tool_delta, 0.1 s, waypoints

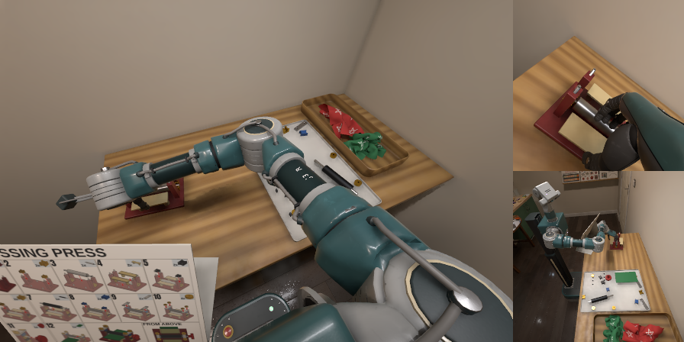R -349 519 300, -3 100 0, -34 -1 94, 53, tips 15 14 125, 21 79 126, 4 85 125, -12 81 122, -27 81 109. Base. Head -23 52. Camera 1389, 0 79 61, 100 0 0

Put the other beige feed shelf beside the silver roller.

R493495446501500489499t500500500i500500500m500497500r499499500l500499500 B500500500
